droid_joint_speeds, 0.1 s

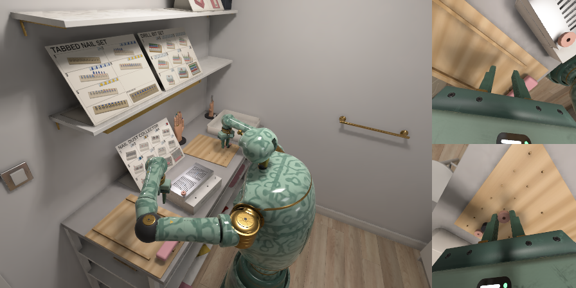R joints 51 68 -23 88 119 -132 -94, 485 -526 69, 1 -1 -100, 53 85 0, 25. L joints 107 35 -87 98 132 -117 36, 533 159 135, 0 1 -100, -91 -40 -1, 35. Torso joints 221. Base. Camera 12 754 971, 33 -77 -55, -90 -43 7

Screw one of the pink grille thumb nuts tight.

[0.01, 0.04, -0.04, 0.53, 0.29, -0.12, -0.27, 1.00, 0.35, -0.51, -0.36, -0.42, 0.12, 0.28, 1.44, 0.68, 0.000, 0.000, 0.000, 0.00]
